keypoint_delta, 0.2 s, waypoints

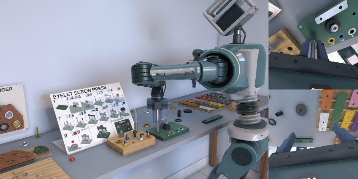R 427 347 1644, 1 100 0, 59 -1 81, 110. L 112 456 1241, -1 100 -1, 100 1 -7, 21. Base. Camera 540, -1 22 98, 100 3 0

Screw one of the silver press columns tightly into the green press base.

R500500500 L500500500515500514488500483 B500500500
